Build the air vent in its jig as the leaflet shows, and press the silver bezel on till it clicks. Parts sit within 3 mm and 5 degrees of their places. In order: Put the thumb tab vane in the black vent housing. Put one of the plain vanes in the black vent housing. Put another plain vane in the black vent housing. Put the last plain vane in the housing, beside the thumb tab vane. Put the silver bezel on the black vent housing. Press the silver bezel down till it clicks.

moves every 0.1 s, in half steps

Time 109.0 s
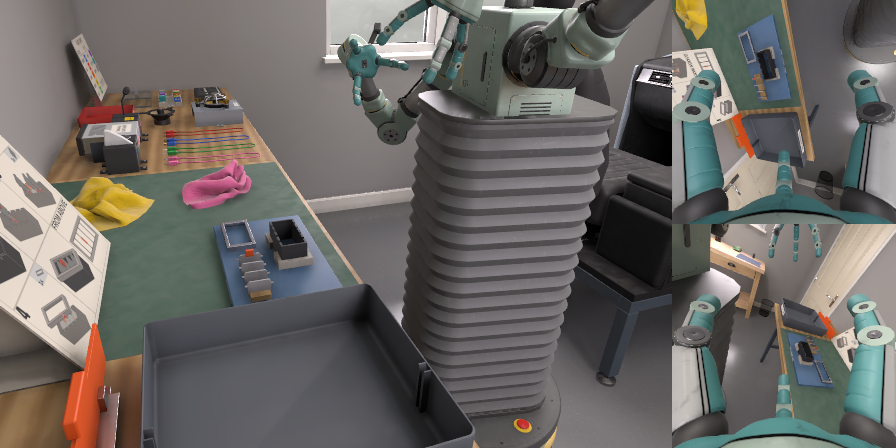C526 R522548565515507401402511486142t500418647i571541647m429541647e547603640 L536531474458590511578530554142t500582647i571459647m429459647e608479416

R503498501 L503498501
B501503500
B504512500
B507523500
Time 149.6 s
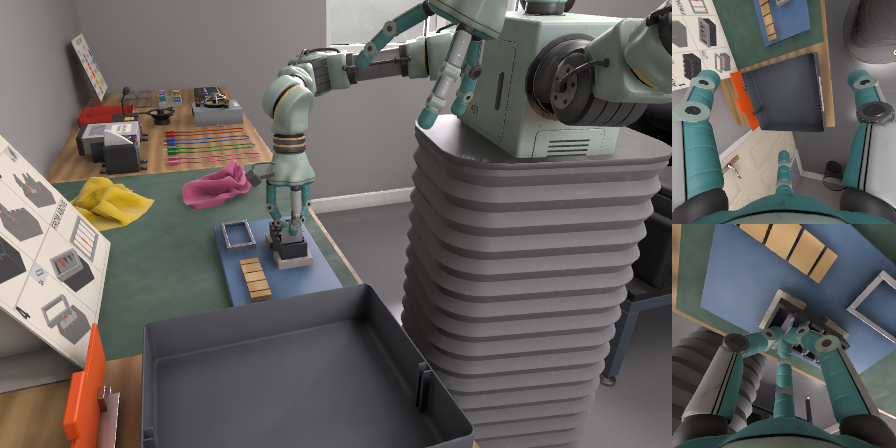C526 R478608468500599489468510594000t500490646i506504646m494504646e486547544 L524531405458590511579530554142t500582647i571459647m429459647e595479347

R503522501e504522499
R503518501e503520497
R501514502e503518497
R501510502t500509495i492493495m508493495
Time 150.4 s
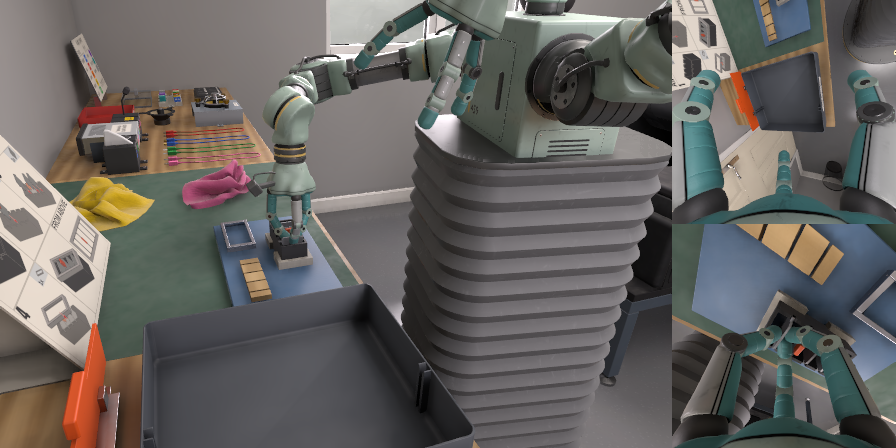C526 R478612468500599489468510594004t500488647i507506646m493506647e487551544 L524531405458590511579530554142t500582647i571459647m429459647e595479347

R503492501t500497500i503502500m497501500
R501492502m497501500
Rt500499500i503501500m497501500
hold
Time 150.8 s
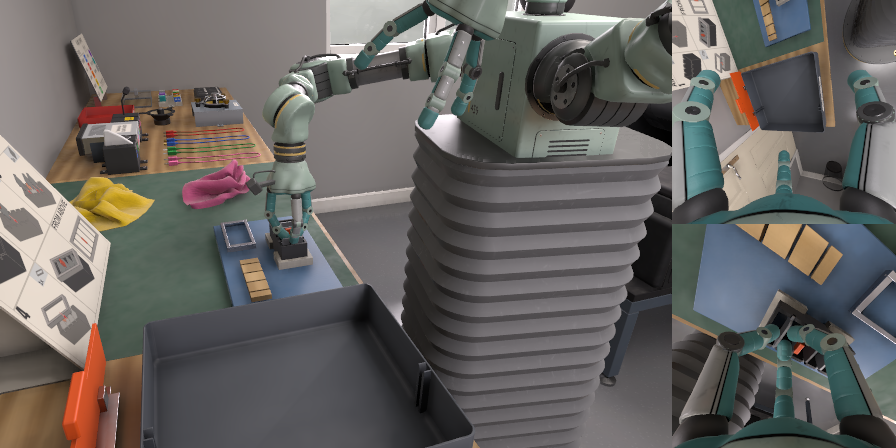C526 R478612468500599489468510594011t500485647i510507646m489507646e487551544 L524531405458590511579530554142t500582647i571459647m429459647e595479347

hold
hold
Ri501500500m499500500
R503494501
R503488501
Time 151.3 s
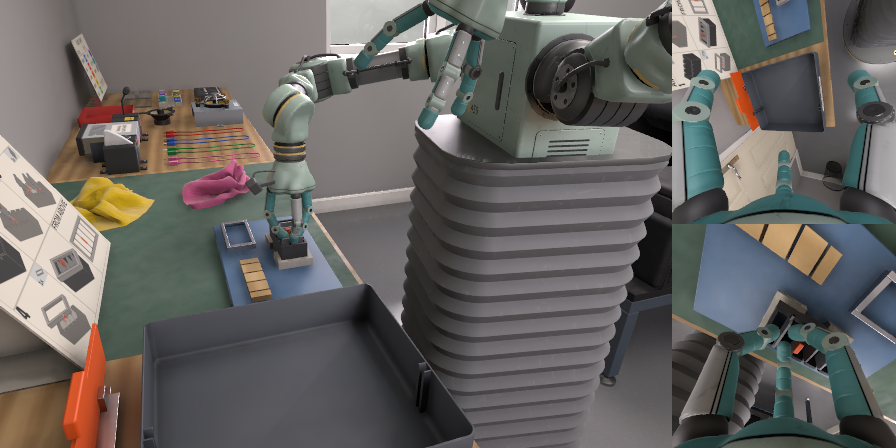C526 R478611468500599489468510594013t500485647i512507646m488507647e487551544 L524531405458590511579530554142t500582647i571459647m429459647e595479347

R501478504t500498500i502501500m498501500
R499468504
R492462509500502500500t500496500i504502500m496502500
R483460514500506500500m497502500
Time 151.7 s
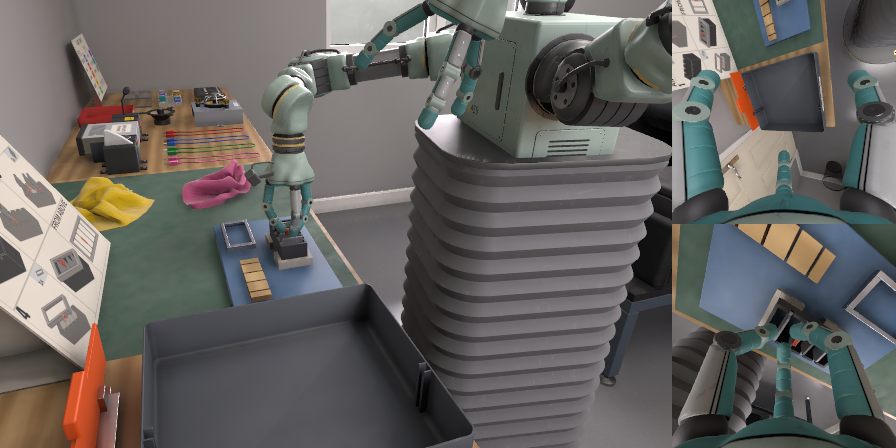C526 R477607468500599489469510594019t500482647i515509646m485508646e486548544 L524531405458590511579530554142t500582647i571459647m429459647e595479347

R473466521502512499500t500493500i507504500m493504500
R463474527504516499500t500485500i513507500m487508500
R452484535504518499500t500479500i519511500m481511500
R443492540504520499500t500475500i522513500m478513500
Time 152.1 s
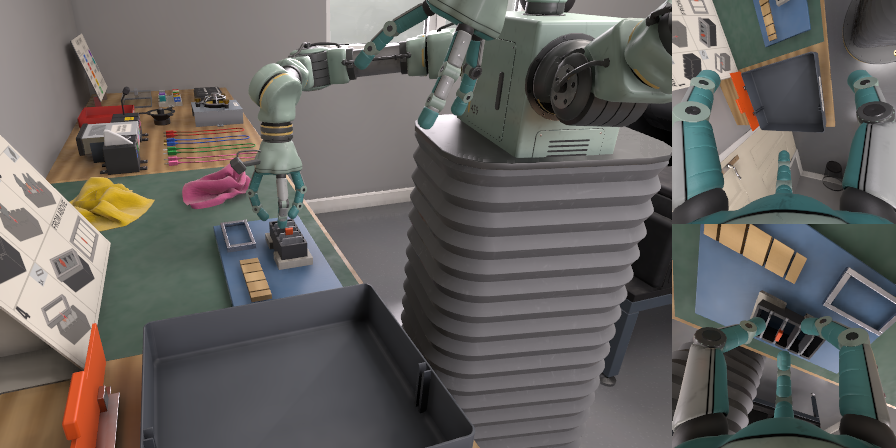C526 R471603472500600491477509597055t500464647i530517646m470517647e486544546 L524531405458590511579530554142t500582647i571459647m429459647e595479347

R438496543504522499500t500475500i523513500m477513500
R433496547504522501500
R431498548504522501500
R430498548504522501500
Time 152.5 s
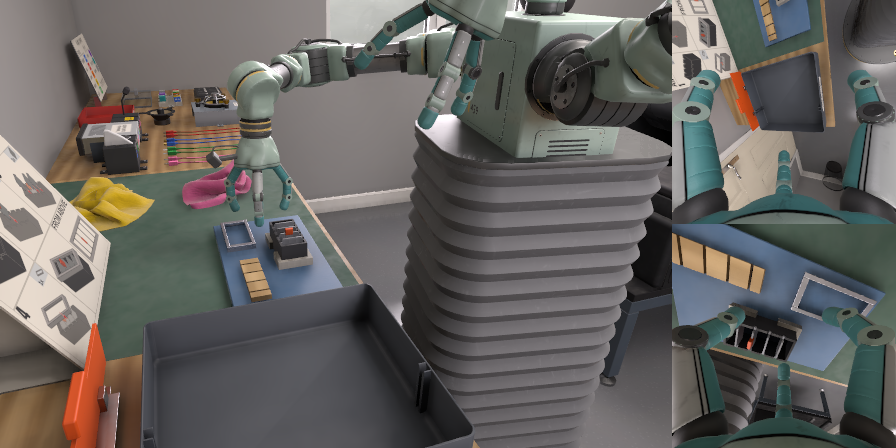C526 R460603480499600494489506599097t500443647i549528646m451528647e486542549 L524531405458590511579530554142t500582647i571459647m429459647e595479347

R433500547504522499500
R435502546504522499500
R442510542504522499500
R449520536504522501500
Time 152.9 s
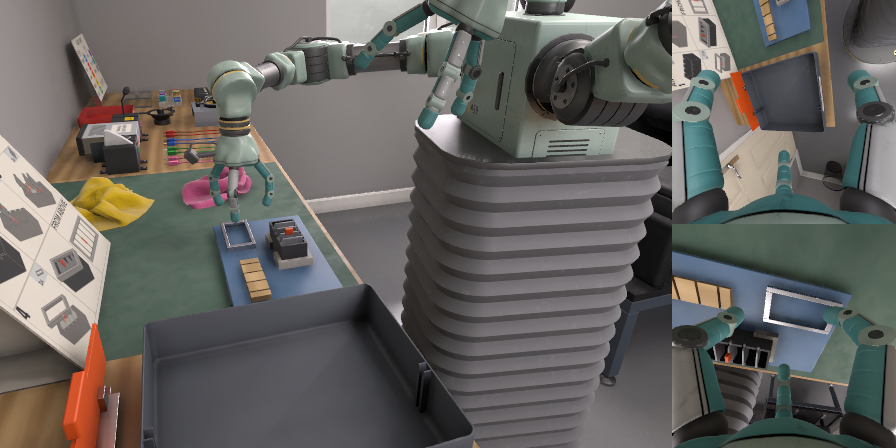C526 R449604487500600496502504600098t500443647i549528646m451528647e486541549 L524531405458590511579530554142t500582647i571459647m429459647e596480347

R459532528504522501500
R470542523504522501500
R480548517504522499500
R490548509504520499500
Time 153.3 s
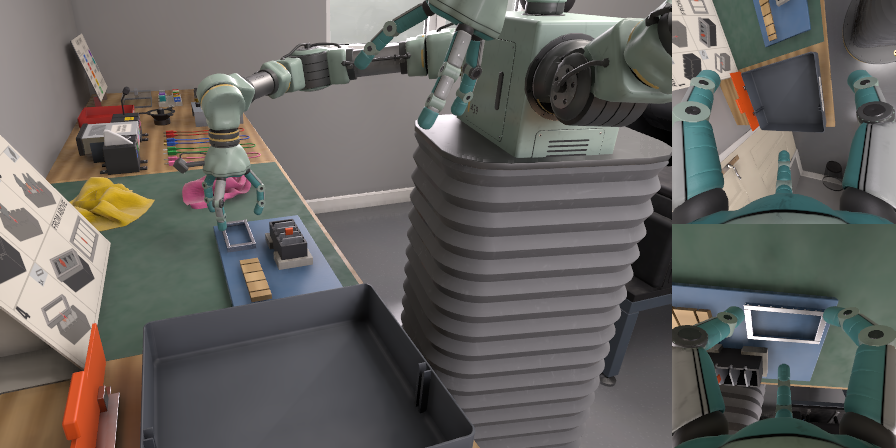C526 R444611490500600498514502599098t500443647i549528646m451528647e486544547 L524531405458590511579530554142t500582647i571459647m429459647e596480347

R497540505502516499500
R501532502503510501500
R501520502501506502500
hold
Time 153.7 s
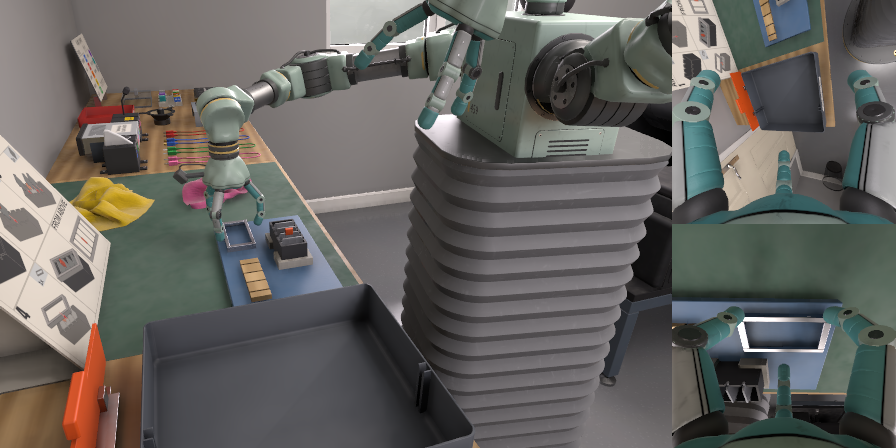C526 R443616490500600500520500598098t500443647i549528646m451528647e487548546 L524531405458590511579530554142t500582647i571459647m429459647e596480347

R503502501500502500500
R503498501
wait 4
R501500502
R501504502
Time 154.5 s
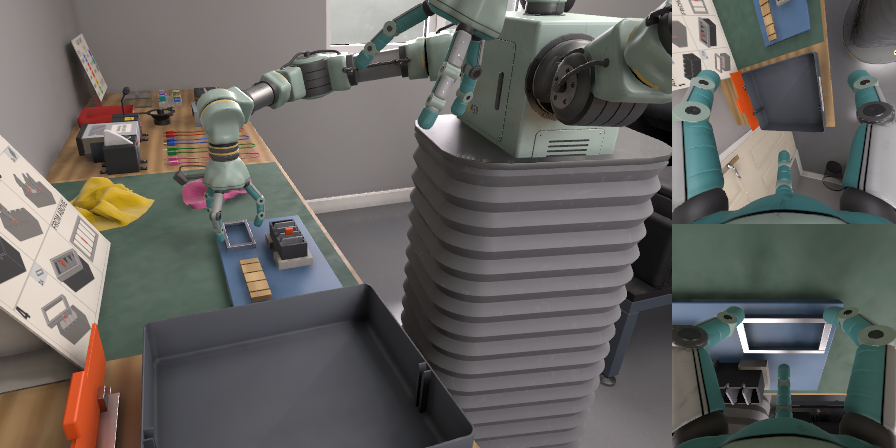C526 R443617490500600500520500598098t500443647i549528646m451528647e487548546 L524531405458590511579530554142t500582647i571459647m429459647e596480347

R501512502e501518491
R503516501t500505500i496498500m504498500
R503518501t500506500i495497500
R503520501m504498500
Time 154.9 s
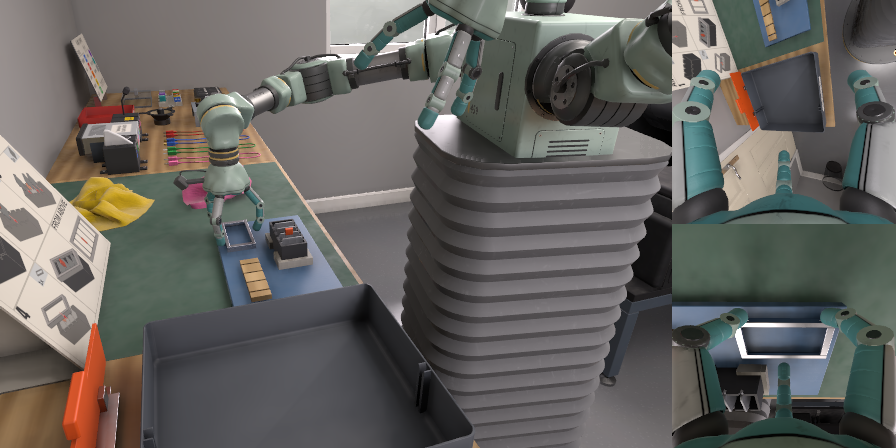C526 R443620490500600500520500598090t500448647i546526646m454527647e487551545 L524531405458590511579530554142t500582647i571459647m429459647e596480347

R503516501i495498500m504497500
R503512501t500502500i496498500m504497500
Rt500504500m504498500
Ri495497500m505498500
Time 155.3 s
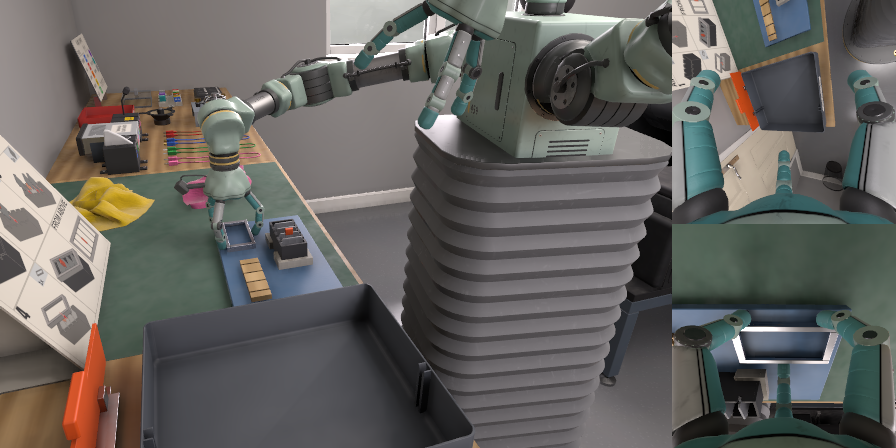C526 R443622490500600500520500598082t500451647i542524646m457525647e487552545 L524531405458590511579530554142t500582647i571459647m429459647e596480347

Rt500507499i491495499m509495499
Rt500508498i488493498m512493498
Rt500507499
R501500502t500506500i492497499
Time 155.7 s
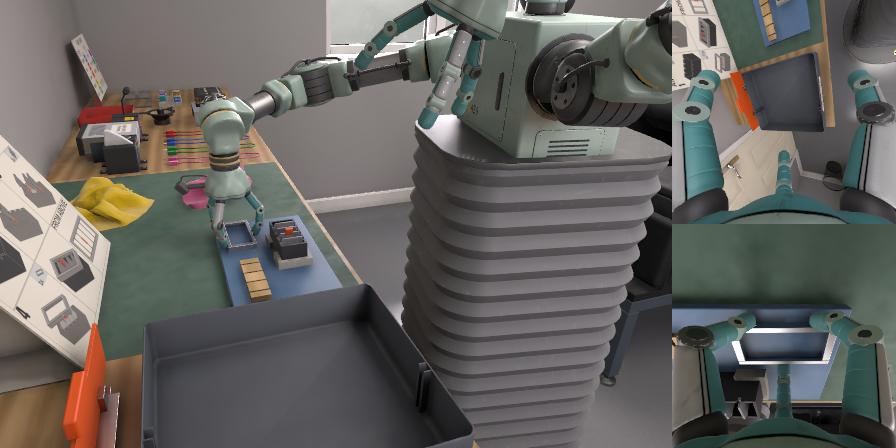C526 R443622490500600500520500598074t500456646i537519646m458524646e487552545 L524531405458590511579530554142t500582647i571459647m429459647e596480347

Rt500503500i495500500m510495499
Rt500501500i496502500m508496500
Ri497502500m507496500
Rt500499500i498503500m506497500
R501496504i499503500m506497500
R501490504m505497500
